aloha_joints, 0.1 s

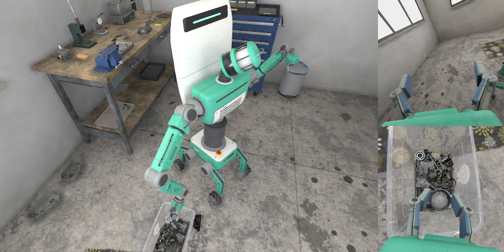R joints 27 58 68 91 5 62 170, 153 -554 189, 14 -52 -84, -96 -27 0, 45. L joints 150 137 90 117 126 90 -41, 226 584 879, 80 -55 -23, -58 -80 -14, 116. Torso joints 24. Base. Camera 662 -838 1611, -53 47 -70, 68 73 -2
[2.624, 2.384, 1.571, 2.046, 2.191, 1.570, -0.709, 1.00, 0.475, 1.019, 1.181, 1.587, 0.088, 1.074, 2.967, 0.39, 0.024, 0.000, 0.000, 0.000]

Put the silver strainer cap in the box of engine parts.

[2.624, 2.384, 1.571, 2.046, 2.190, 1.569, -0.709, 1.00, 0.401, 0.972, 1.250, 1.412, 0.028, 0.960, 2.918, 0.29, 0.024, 0.000, 0.000, 0.000]
